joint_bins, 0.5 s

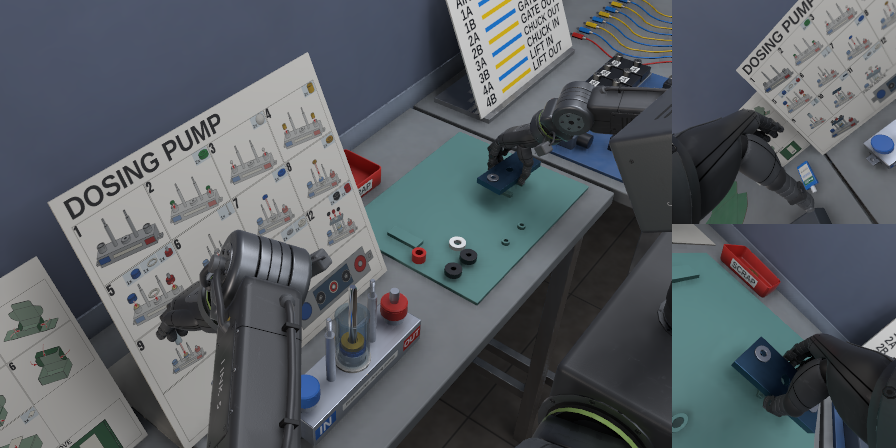R joints 107 88 -118 101 75 -44 22, 491 -475 63, 0 0 -100, 100 -5 0, 50, tips 14 11 104, 17 75 107, 3 72 105, -11 72 102, -23 75 92. L joints 161 69 -133 124 94 -74 50, 438 276 302, 0 0 -100, -100 0 0, 81, tips 13 10 103, 18 -89 104, 3 -90 105, -11 -90 102, -24 -88 86. Torso joints 692. Base. Camera -7 587 934, 50 -56 -66, -76 -65 -2

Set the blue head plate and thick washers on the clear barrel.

133 112 150 184 101 83 198 110 128 128 128 128 128 128 128 128 128 128 128 128 128 128 128 128 128 128 128 128 128 128 255 128 128 128 128 128 128 128 128 128 128 128 128 128 128 128 128 128 128 128
